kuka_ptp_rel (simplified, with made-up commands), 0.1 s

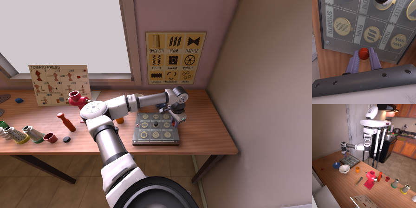R joints -43 90 92 115 90 88 170, 669 -112 53, -1 0 -100, 89 46 -1, 25. Torso joints 670. Base. Head 0 43. Camera 253 0 607, 73 0 -68, 0 -100 0

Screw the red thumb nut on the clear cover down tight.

PTP_REL {A1 -0.05, A2 0.01, A3 -0.03, A4 0.06, A5 -0.01, A6 0.00, A7 -0.01}
GRIP(40.1)
